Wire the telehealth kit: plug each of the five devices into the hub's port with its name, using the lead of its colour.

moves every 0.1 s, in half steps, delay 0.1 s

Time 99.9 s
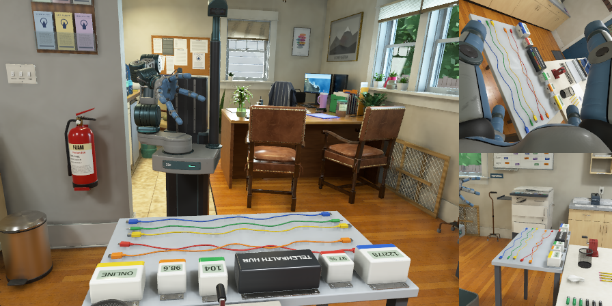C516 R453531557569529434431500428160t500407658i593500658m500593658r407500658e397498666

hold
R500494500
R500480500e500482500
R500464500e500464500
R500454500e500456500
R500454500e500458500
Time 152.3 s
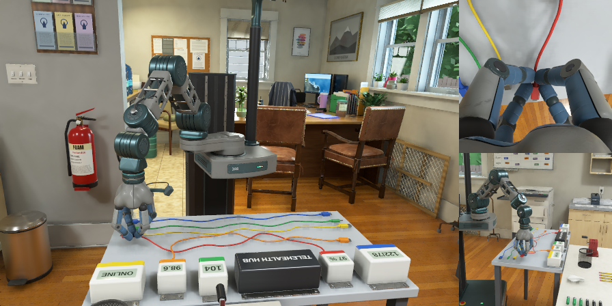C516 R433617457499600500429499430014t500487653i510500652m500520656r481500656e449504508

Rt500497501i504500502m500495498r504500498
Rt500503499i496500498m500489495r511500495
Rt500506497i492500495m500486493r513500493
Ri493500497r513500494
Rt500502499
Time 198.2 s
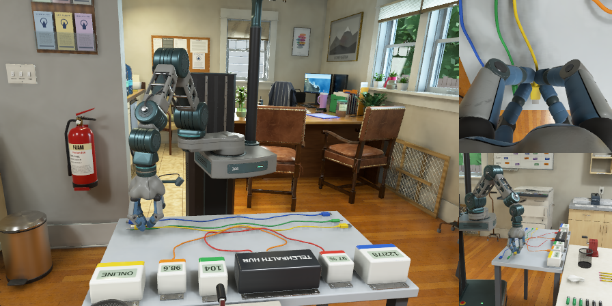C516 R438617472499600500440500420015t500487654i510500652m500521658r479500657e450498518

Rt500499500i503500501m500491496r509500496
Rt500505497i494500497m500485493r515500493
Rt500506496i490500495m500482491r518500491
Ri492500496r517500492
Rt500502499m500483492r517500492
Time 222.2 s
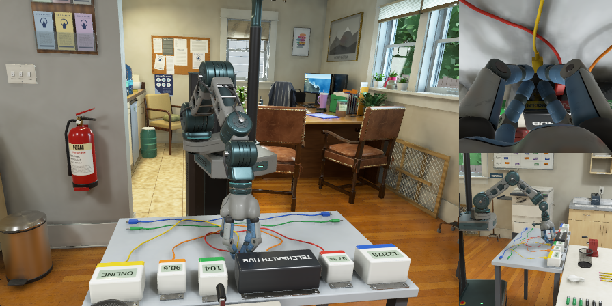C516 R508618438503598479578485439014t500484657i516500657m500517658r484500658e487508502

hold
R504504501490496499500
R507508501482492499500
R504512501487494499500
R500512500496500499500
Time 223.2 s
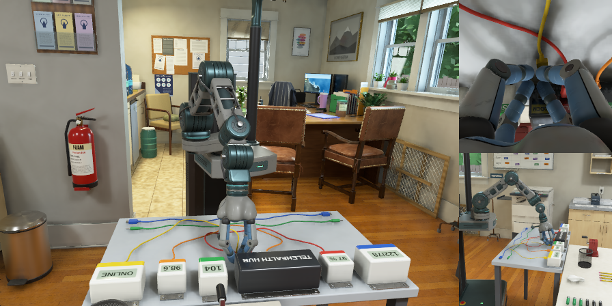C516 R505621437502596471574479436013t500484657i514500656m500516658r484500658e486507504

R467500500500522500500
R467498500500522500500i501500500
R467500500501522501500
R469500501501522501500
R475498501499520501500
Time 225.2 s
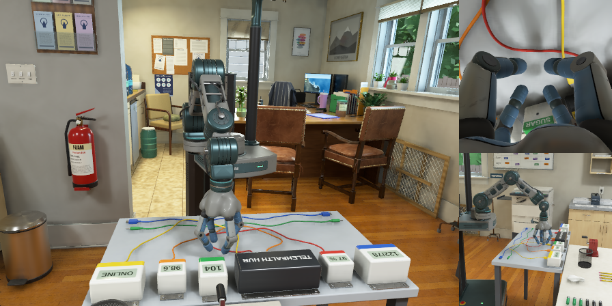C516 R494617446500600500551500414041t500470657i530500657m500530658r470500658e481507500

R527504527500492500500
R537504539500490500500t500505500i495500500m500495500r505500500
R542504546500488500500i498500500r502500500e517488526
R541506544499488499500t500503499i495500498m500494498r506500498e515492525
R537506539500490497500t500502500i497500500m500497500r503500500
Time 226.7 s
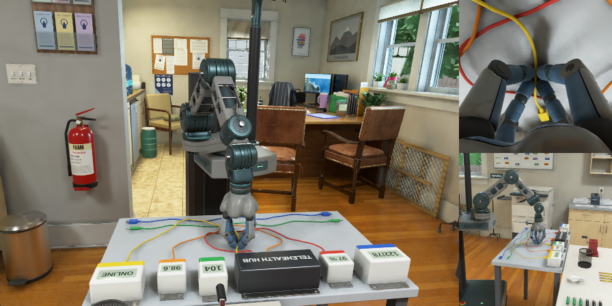C516 R507624460500600500561500421009t500486658i516500657m500514658r485500658e488506505

Rt500506500i495500500m500494500r506500500
R499504499t500507499i494500499m500493499r507500499
R499498501t500508499i492500499m500494499r503500499
R499490501t500504498i495500498m500495498r505500498
R500482503t500508496i490500495m500489495r511500495
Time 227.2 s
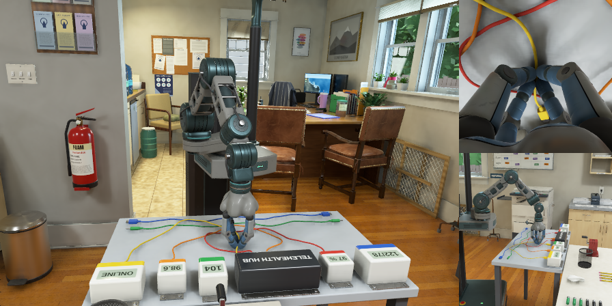C516 R507623460500600500561500421005t500489660i514500660m500513660r486500660e488505505

R500476503t500511494i485500492m500484492r516500492
R500474506t500513493i482500490m500481490r519500490
R502476507i482500491
R500486506
hold
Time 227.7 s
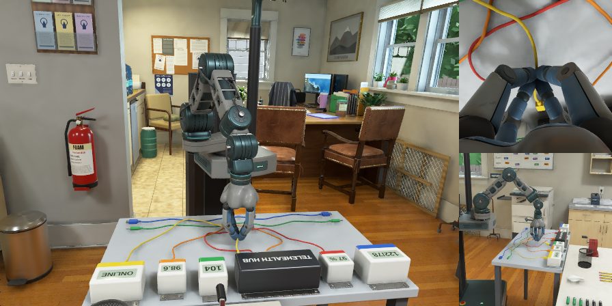C516 R507617462500600500561500421002t500490659i513500659m500511659r488500659e486501509

hold
hold
R505494515
R507490531500502500500
R509490541
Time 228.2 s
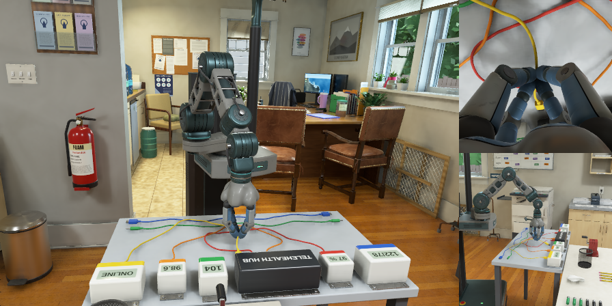C516 R508616465500600500561500421002t500490659i513500659m500511659r488500659e486500511

R509494544501504501500
R510498545
R510502545500504500500
R507506542
R507512539500502500500
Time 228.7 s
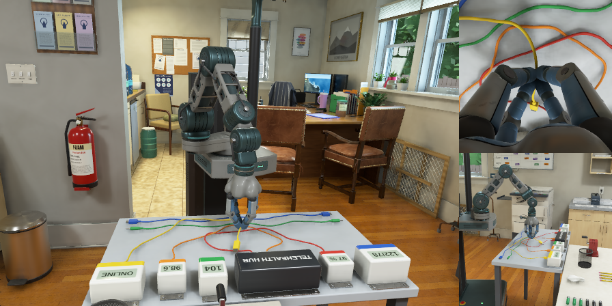C516 R510616477500600500558500419002t500490659i513500659m500511659r488500659e487496517

R507518534e503502514
R508522529
R507522525
R505522521t500512494i483500491m500483491r517500491
R502514513t500504496i491500494m500491494r509500494
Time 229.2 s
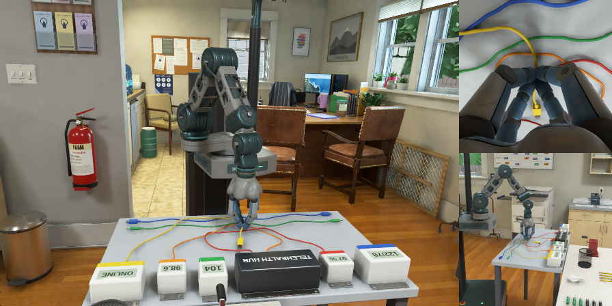C516 R512621484500600500558500418002t500490659i513500659m500511659r488500659e489497519

Rt500489499i506500497m500507497r494500497
Rt500482499i515500498m500517498r483500498
Rt500484499i517500499m500519499r481500499
Rt500488500m500515500
Rt500495500i506500500m500506500r494500500
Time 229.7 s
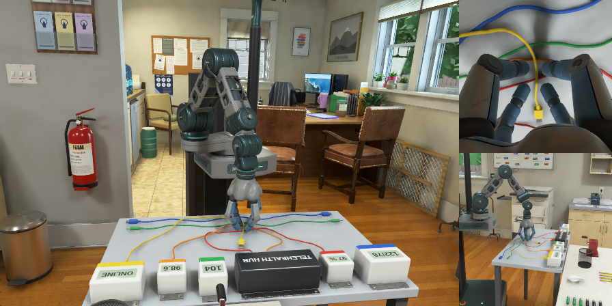C516 R512622485500600500558500418037t500472657i529500657m500529657r471500657e489497519

hold
Rr501500500
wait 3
R500498500
R500496500
R500492500
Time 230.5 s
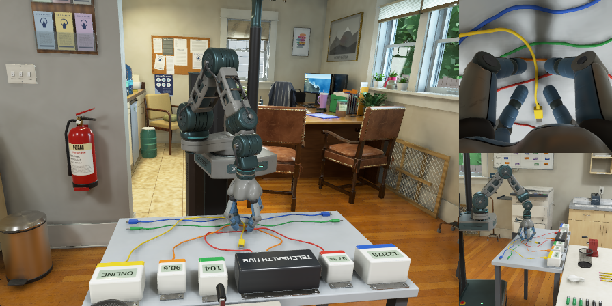C516 R512622485500600500558500418041t500470657i530500657m500530657r470500657e489497519

R498486493
R496480483
R495484473
R494490465
R494494462
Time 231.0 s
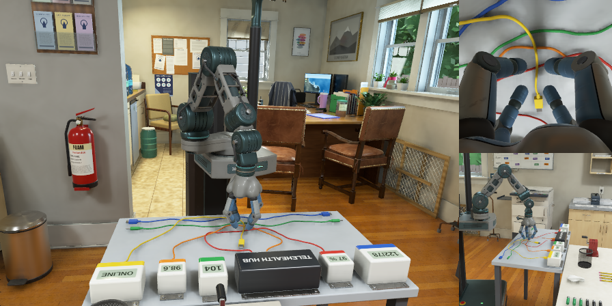C516 R511618479500600500558500418041t500470657i531500657m500530657r470500657e488496518

R494496459i499500500
R493498464
R494498468
R498498482
hold
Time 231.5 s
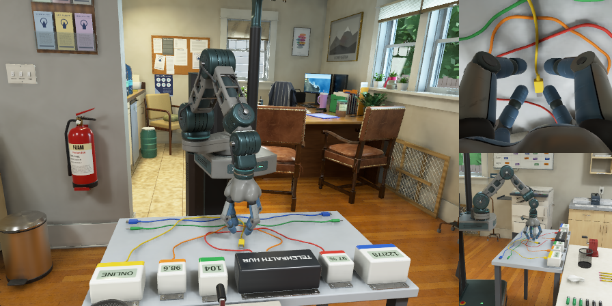C516 R510617471500600500558500418041t500470657i530500657m500530657r470500657e487498514

hold
R501514499500492500500
R503530494500486500500
R504532496500490500500
R501526499
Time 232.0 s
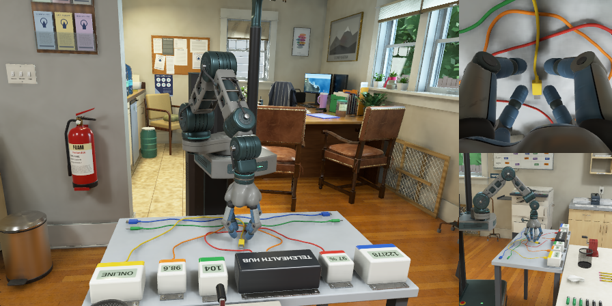C516 R510621470500600500563500422041t500470657i530500657m500530657r470500657e488500512

R501516499
R501508499t500506500i495500500m500495500r504500500
R500504500t500512500i489500500m500489500r510500500
Rt500512500i489500500m500489500r510500500
R500504500t500505500i494500500m500490500r509500500
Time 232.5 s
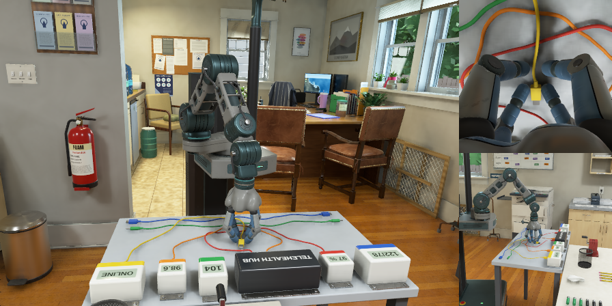C516 R510624470500600500563500423027t500478657i523500657m500524657r476500657e490502509

Rt500503500i496500500m500502500r498500500
Rt500503499i497500499m500495498r505500498
Rt500507497i491500496m500489495r511500495
Rt500509495i487500493m500483492r517500492
Rt500508496m500483492
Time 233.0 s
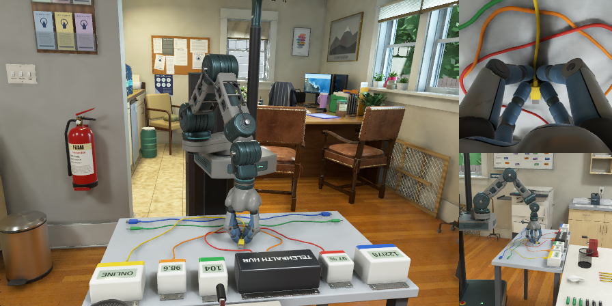C516 R511624470500600500563500423017t500486656i514500655m500522657r478500657e490502509

R500498503r516500493
R500490503
R500480503
R500474506
R500474511
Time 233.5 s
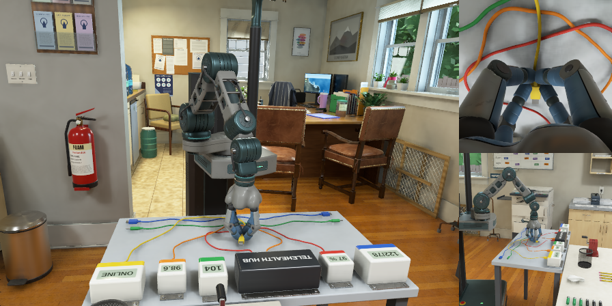C516 R511621470500600500563500423013t500489654i510500653m500522657r479500657e489501511

R502478510
R500486506
hold
hold
hold
hold
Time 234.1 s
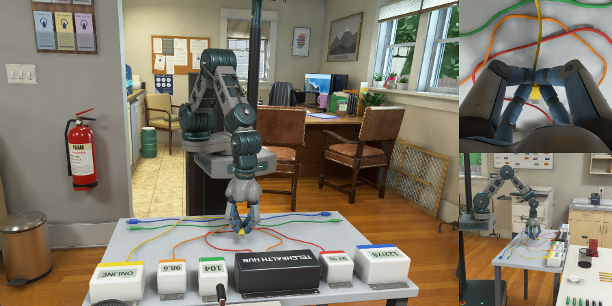C516 R511617472500600500563500422013t500489654i510500653m500522657r479500657e488498514

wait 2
R496500480499492501500
R490498458497482500500
R486498438497476500500e492522476
R484498431497474500500
R486500435497476500500
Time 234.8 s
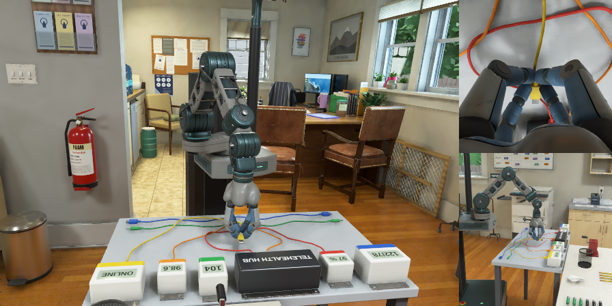C516 R508617460500600499575499434013t500489654i510500653m500522657r479500657e487502509

R490500442497482500500
R492502452497490500500
R497502459
R500506465
R502506469
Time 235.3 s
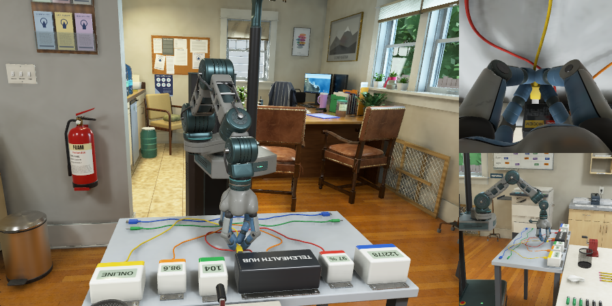C516 R507618447500600497580498441013t500489654i510500653m500522657r479500657e487507501

R503504481
hold
R500500500
hold
R500500497
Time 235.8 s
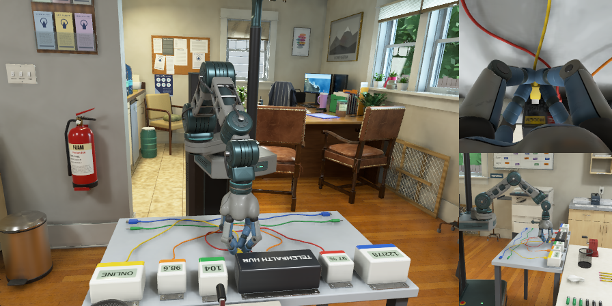C516 R507618445500600497580498441013t500489654i510500653m500522657r479500657e488508500

R501500490500498500500
R501500482501496499500
R501500482
R499500486
R501500490
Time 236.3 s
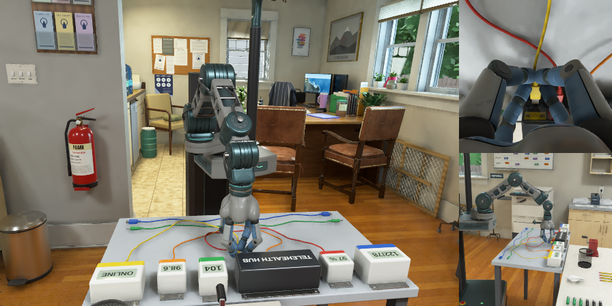C516 R507618441501600498581498442013t500489654i510500653m500522657r479500657e488509498

R501500493
R501498493
R501498493497500500500
R502498491493500499500
R501498490489500498500
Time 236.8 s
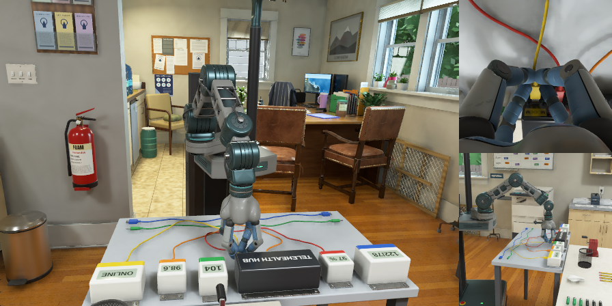C516 R507618440501600496581497442013t500489654i510500653m500521657r479500657e488510497

R502498486486500498500
R502500486486500498500
R502500483486500498500
R502500480486500498500
R503500476486500498500
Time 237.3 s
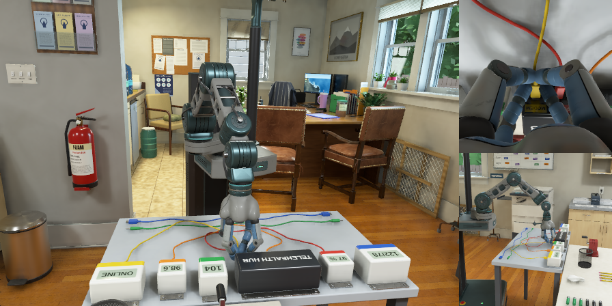C516 R507619438502599487582490443013t500489654i510500653m500521657r479500657e487509499

R503500479489500498500
R502498486490502499500
R500498492493502499500
R500498497
R500498500
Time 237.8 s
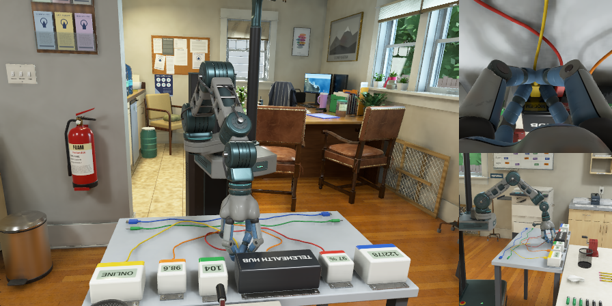C516 R508619437503598481581486443013t500489654i510500653m500521657r480500657e487508501

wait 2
Rt500503499
R500500500500500500500t500498500i500500499m500489495r510500495
Rt500490502i510500503m500498498r501500498
R499500501t500485503i516500504m500504500r495500500
Rt500485503i515500504m500505500r494500500
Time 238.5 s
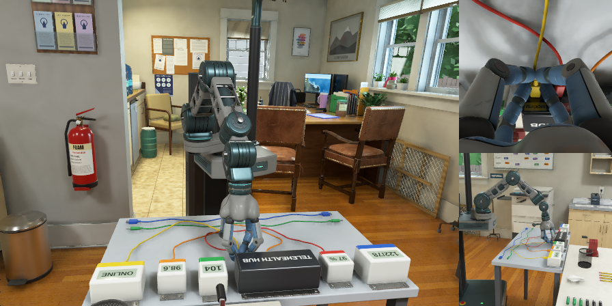C516 R508619438503598480581486443024t500481656i518500655m500524657r477500657e487507502

R500500503t500491502m500505500r495500500
R499500504t500497501i504500501
R499496504m500501500r499500500
R499490504t500501500m500499500
R500484506t500504500i497500500m500496500r504500500
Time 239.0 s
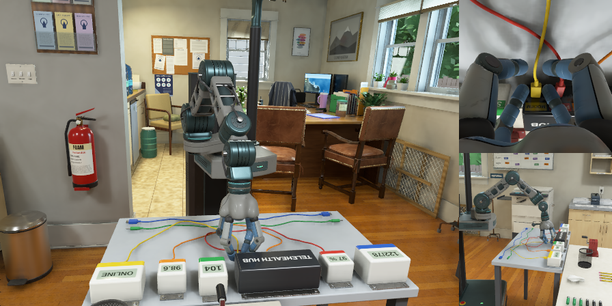C516 R507618438503598480581486443036t500472658i527500657m500528657r472500657e487507502

R500474511497494500500t500504499i496500499m500496499r504500499
R505466518496486502500t500503500i497500500m500497500r503500500
R521462530492478503500t500503499i496500499m500495499r504500499e495474547
R540464542489472503500t500499500i501500500m500501500r499500500
R554474550487468505500t500500501i500500501m500500501r500500501
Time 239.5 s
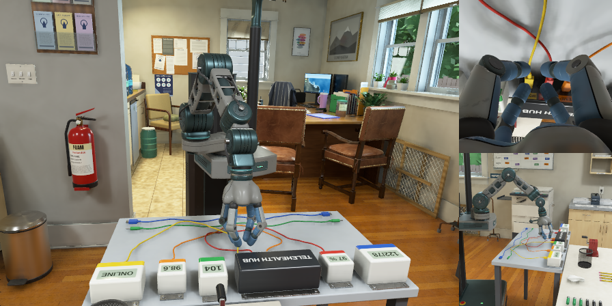C516 R512609445505597474589484457026t500477657i523500657m500523657r477500657e486500512

R564486551487468505500t500499501i501500501m500501501
R570492551487468505500
R569492552486468503500
R567492551486468503500
R567494551487466505500
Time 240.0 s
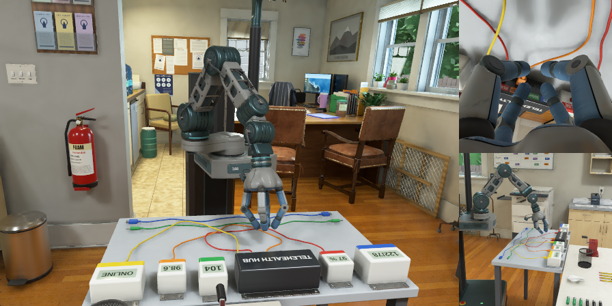C516 R528606457510593465598484485028t500476658i524500658m500524658r476500658e491496521

R569496552487466505500
R569498552489468503500
R566500550493468505500
R566500550499468507500e526504516
R563502547505470510500
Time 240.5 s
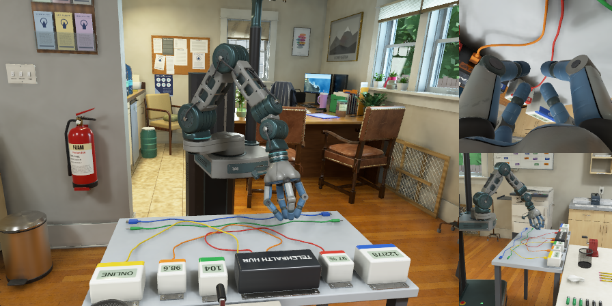C516 R548606473518591462597489520028t500476658i524500658m500524658r476500658e499493529

R559504546510470512500
R558506543515470514500
R560508544515470514500
R557510544515470514500
R560510544515470514500
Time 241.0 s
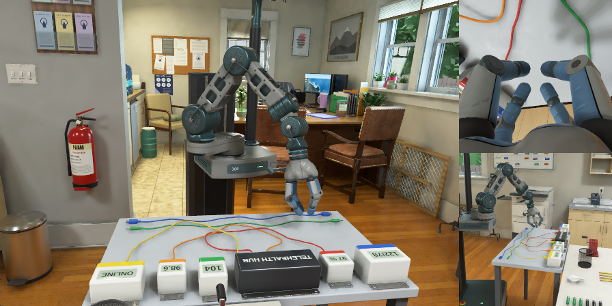C516 R562607484516596475590497543028t500476658i524500658m500524658r476500658e507495528

R558510543515470514500
R559510546512470514500
R557510544513472512500
R554512542513472512500e551526492
R547516535512474511500
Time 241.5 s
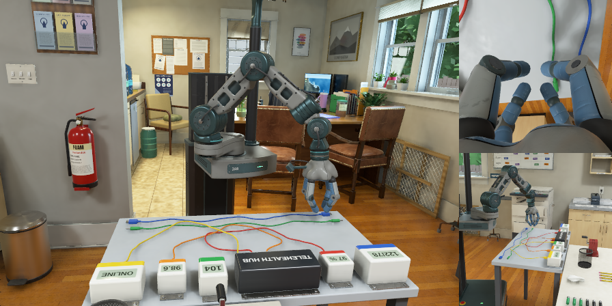C516 R578610497508599491575500566028t500476658i524500658m500524658r476500658e521498525

R538518530510478509500
R526528519509482508500
R514534508507484507500
R504522504
hold
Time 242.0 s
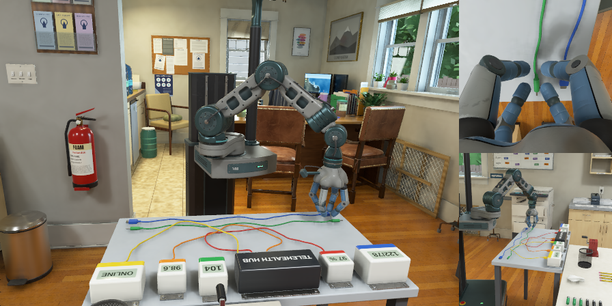C516 R585617503500600500562500579028t500476658i524500658m500524658r476500658e532505522

R497500500500500500500
R499500499
hold
R500500500500500497500t500506500i494500500m500494500r506500500
R503502500501500487500i489500500m500489500
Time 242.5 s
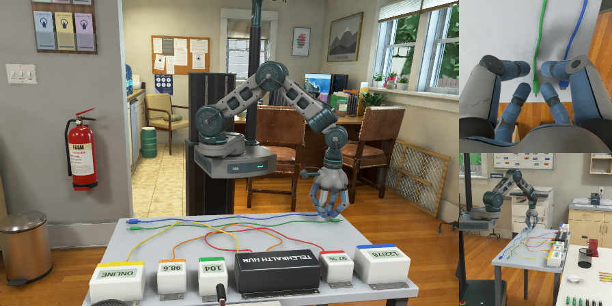C516 R585617503500600500561500579028t500476658i523500658m500524658r477500658e533506522

R503504500503500476500t500506500i495500500m500494500r506500500
R504506501504498469500t500506500i494500500m500494500r506500500
R504506501504498466500t500502499i497500499m500497499r503500499
R506506503504500466500t500505498i492500497m500492497r507500497
R506508500504500466500t500502500i499500500m500499500r502500500
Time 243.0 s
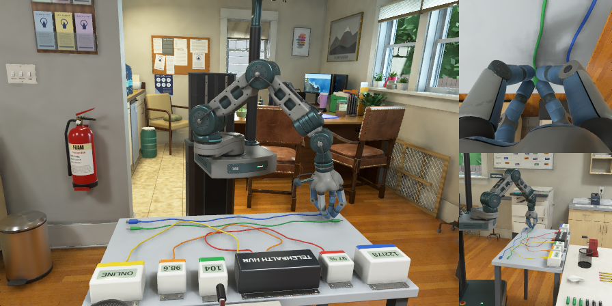C516 R587619503524597503559483579009t500485657i514500657m500514657r485500657e525505521

R506508500504500469500
R504510501503500476500r500500501
R503516503502500486500
R506520500
R517514499
